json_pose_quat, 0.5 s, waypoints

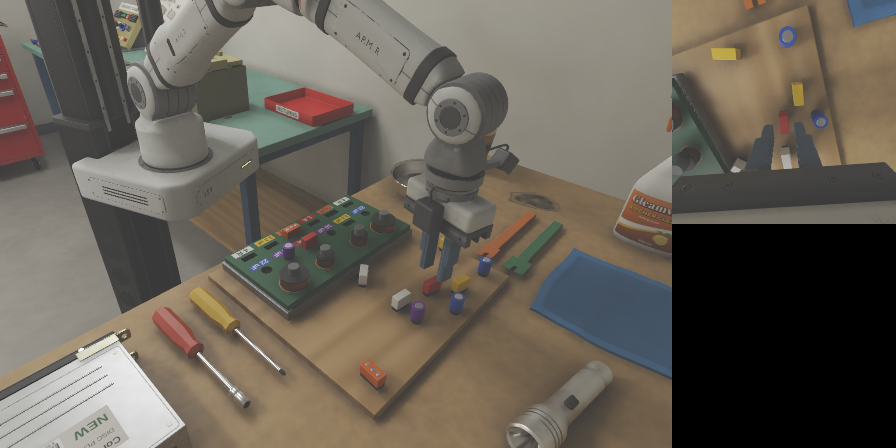R 702 -221 64, 0 0 -100, 83 -56 0, 23. Camera 743 -713 443, -30 77 -55, 92 38 2
{"arm": {"position": [0.702, -0.221, 0.064], "rotation": [0.000, 0.882, 0.470, -0.001], "gripper": 0.023}}

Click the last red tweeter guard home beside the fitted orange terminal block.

{"arm": {"position": [0.702, -0.222, 0.035]}}
